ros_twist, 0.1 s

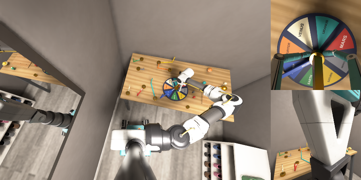R 504 -427 805, 0 0 -100, -46 -89 0, 43, tips 0 -23 198, 24 15 199, -27 16 199. Base. Camera 39 -10 1926, 36 1 -93, 1 -100 -1

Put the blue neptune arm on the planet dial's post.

twist: {linear: {x: 0.001, y: 0.031, z: 0.146}, angular: {x: 0.00, y: 0.02, z: 0.19}}
gripper: {position: 0.045}
thumb: {thumb_x: 0.000, thumb_y: -0.016, thumb_z: 0.001}
index: {index_x: 0.016, index_y: 0.008, index_z: 0.002}
middle: {middle_x: -0.019, middle_y: 0.010, middle_z: 0.002}
cmd_vel: {linear: {x: 0.000, y: 0.000}, angular: {z: 0.00}}
